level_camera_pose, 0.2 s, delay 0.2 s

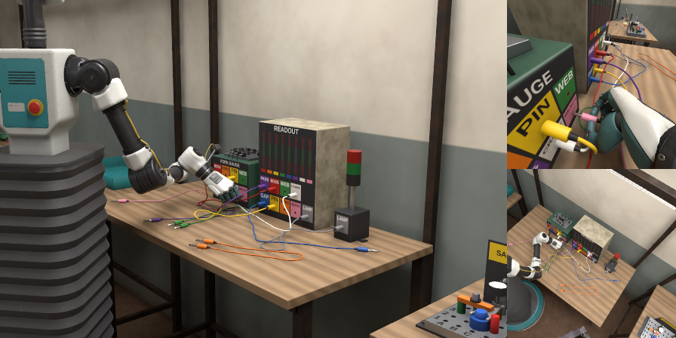R -66 553 2028, 41 84 35, 64 0 -77, 2, tips 17 34 107, 18 57 108, 6 45 63, -10 43 56, -22 42 51. Base. Camera 1435, 0 21 98, 100 0 0
R483638757541584535564500423002t500500500i500500500m500500500r500500500l500500500 B500500500

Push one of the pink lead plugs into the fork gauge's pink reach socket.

R484638757541584535564500424000t502513494i502488493l501499501
